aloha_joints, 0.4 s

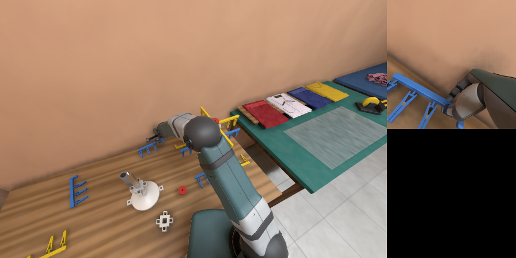R joints -45 46 88 8 17, 519 496 39, -9 15 -98, 85 53 0, 2, tips 15 33 124, 17 56 125, 6 44 65. Torso joints 487. Base. Head 8 46. Camera 19 184 719, 68 9 -72, 13 -99 0
[-0.788, 0.804, 1.528, 0.142, 0.290, 0.02, 0.015, 0.033, 0.124, 0.017, 0.056, 0.125, 0.006, 0.044, 0.065, 0.487, 0.000, 0.000, 0.000, 0.133, 0.810]

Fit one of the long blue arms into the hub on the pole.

[-0.728, 0.606, 1.608, 0.257, 0.296, 0.00, 0.016, 0.041, 0.122, 0.017, 0.048, 0.123, 0.006, 0.045, 0.062, 0.487, 0.000, 0.000, 0.000, 0.133, 0.810]
